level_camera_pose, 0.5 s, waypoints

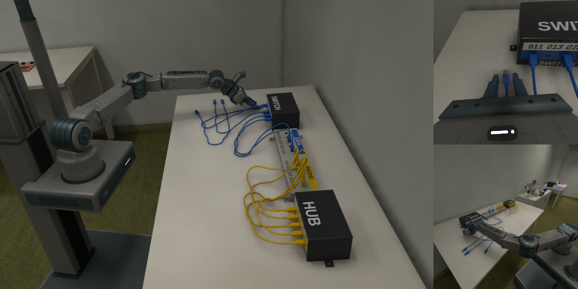R 111 792 1557, 74 66 11, 15 0 -99, 31. Base. Camera 816, -4 54 84, 100 8 0
R528698639574566511515500401031 B500500500

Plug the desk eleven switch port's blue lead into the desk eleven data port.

R528700639574567511515500401000
